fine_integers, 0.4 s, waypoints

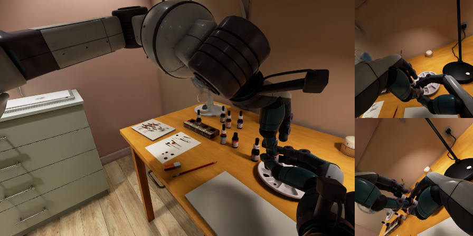R 668 -117 149, 34 93 -15, 93 -35 -5, 19, tips 21 36 153, 34 75 154, 9 76 154. L 663 -108 195, 21 -9 -97, -95 -24 -19, 31, tips 22 -33 154, 34 -84 155, 9 -85 155. Base. Camera 306 -256 410, 50 77 -40, 82 -57 -7
66823,-11697,14912,-16138,-10699,-13364,1888,2076,3588,15293,3352,7458,15405,943,7573,15394,66263,-10832,19512,-24045,18962,-3522,3087,2233,-3300,15350,3372,-8383,15477,854,-8471,15461,0,0,0

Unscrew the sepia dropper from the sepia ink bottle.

66825,-11698,14925,-16138,-10700,-13364,388,2552,6781,14188,3145,6072,14904,807,6106,14719,66480,-10550,19966,-24048,18963,-3521,3128,2209,-3328,15377,3406,-8396,15473,939,-8375,15456,10,6,1
